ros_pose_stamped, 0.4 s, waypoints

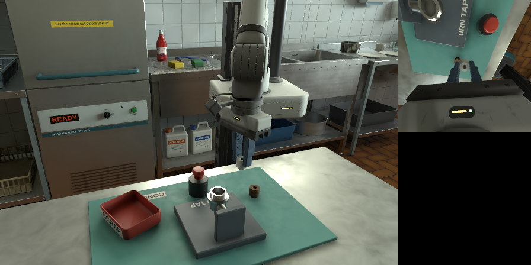R 578 -179 108, -1 0 -100, -88 -47 1, 23. Base. Camera 1156 -368 439, -90 14 -40, 15 99 1
pose: {position: {x: 0.5779, y: -0.1790, z: 0.1078}, orientation: {x: 0.857, y: -0.515, z: -0.005, w: 0.000}}
gripper: {position: 0.0228}
base: {forward: 0.0000, left: 0.0000, turn_left: 0.000}

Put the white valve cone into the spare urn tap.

pose: {position: {x: 0.6493, y: -0.2349, z: 0.1300}, orientation: {x: 0.858, y: -0.514, z: -0.004, w: -0.002}}
gripper: {position: 0.0180}
